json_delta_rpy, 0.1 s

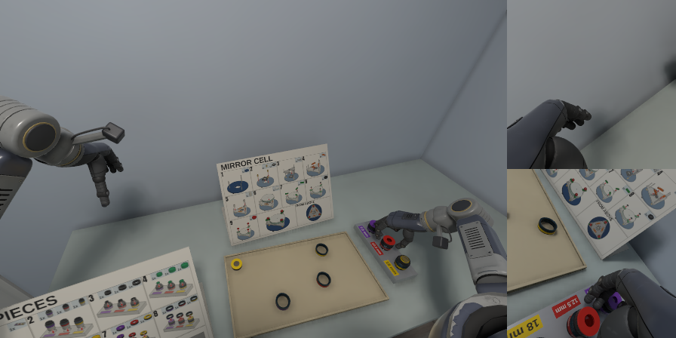R 424 -565 65, -1 0 -100, 84 54 -1, 44, tips 15 18 125, 24 77 126, 6 76 126, -10 40 66, -21 39 59. L 568 209 365, 0 0 -100, -100 0 0, 96, tips 15 12 123, 21 -106 124, 4 -106 125, -13 -107 122, -28 -104 102. Base. Camera 117 -22 716, 76 -19 -63, -24 -97 0

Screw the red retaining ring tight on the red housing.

{"right": {"position": {"x": -0.1, "y": 0.5, "z": 0.3}, "rotation": {"roll": 0.0, "pitch": 0.2, "yaw": 8.2}, "grip": 0.46}, "left": {"position": {"x": 0.2, "y": -0.3, "z": 0.0}}}
